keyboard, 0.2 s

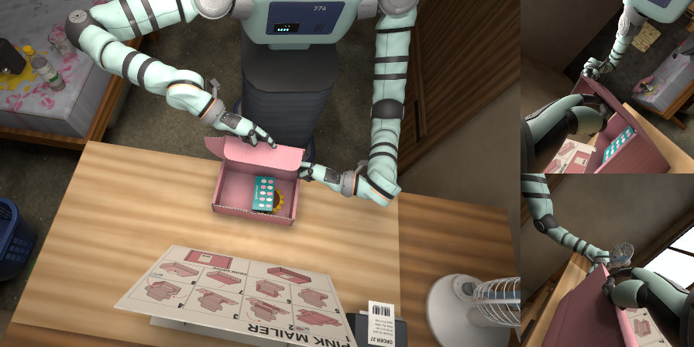R 16 665 355, 38 90 -20, 80 -43 -43, 0, tips 28 65 80, 24 93 102, 4 34 54. L 139 746 306, -60 79 15, 76 62 -19, 0, tips 28 -66 80, 24 -90 102, 5 -34 54. Base. Camera 1600, 4 92 39, 100 -5 0

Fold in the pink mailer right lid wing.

R> index 1 -1 1
